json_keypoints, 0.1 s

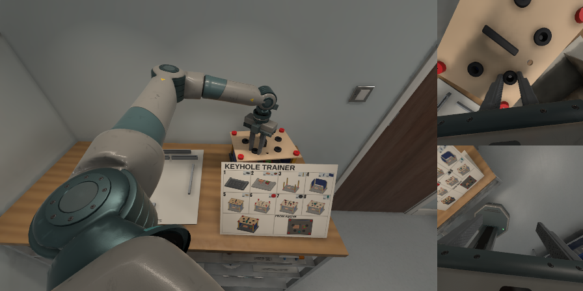R 465 -235 502, 0 0 -100, 0 -100 0, 128. L 630 378 184, 1 0 -100, 14 -99 0, 33. Base. Head 47 41. Camera 108 61 720, 51 56 -66, 74 -68 0
{"right": {"points": [464.6, -235.6, 621.9, 464.7, -161.1, 502.2, 464.6, -309.1, 501.6]}, "left": {"points": [629.4, 378.0, 304.0, 634.0, 352.1, 184.0, 626.9, 404.3, 184.0]}, "base": [0.0, 0.0, 0.000], "head": [0.828, 0.715]}

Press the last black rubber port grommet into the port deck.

{"right": {"points": [467.4, -234.5, 621.6, 467.2, -160.2, 501.8, 467.1, -308.2, 501.4]}, "left": {"points": [630.2, 378.2, 300.8, 631.9, 368.3, 180.9, 629.2, 388.1, 180.8]}, "base": [0.1, -0.1, 0.000]}
